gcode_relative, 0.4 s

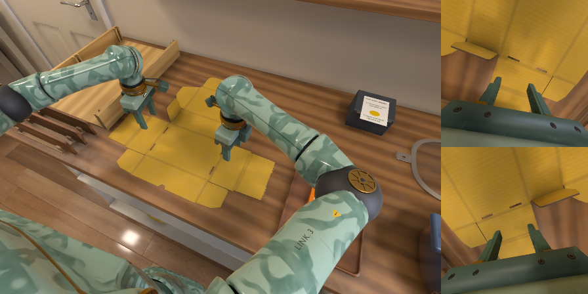R 511 -168 62, -1 1 -100, 97 -25 -1, 55. L 545 131 63, 0 -1 -100, -100 -3 0, 55. Base. Camera 144 -269 605, 55 20 -81, 32 -95 -3

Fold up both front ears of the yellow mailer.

T1 G91 G1 X-102.8 Y-8.2 Z-15.6 A0.8 B2.6 C-19.7 S54.9
T2 G91 G1 X-97.3 Y30.3 Z-16.3 A-0.2 B2.5 C19.7 S54.5
